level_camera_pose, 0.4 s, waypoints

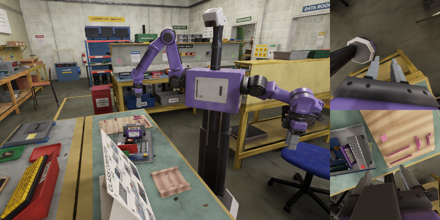R -195 405 1264, 0 100 0, -11 0 99, 80. L 548 424 705, 0 100 0, -31 0 -95, 33. Base. Camera 599, -1 34 94, 100 2 0
R451601566500600500489500599080 L637606426500600500469500405033 B500500500

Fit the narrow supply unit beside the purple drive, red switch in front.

done
